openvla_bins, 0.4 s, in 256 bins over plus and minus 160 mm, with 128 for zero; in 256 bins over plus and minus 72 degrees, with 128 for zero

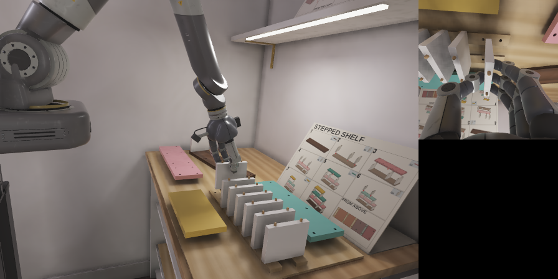R 73 85 846, 25 90 36, -34 -27 90, 8, tips 0 -18 175, 30 13 178, 0 13 177, -30 13 178. Base. Camera 419, 6 -97 -25

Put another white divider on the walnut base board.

120 103 196 128 123 127 0 128 128 128 128 128 128 128 128 128 128 128 128 128 128 128
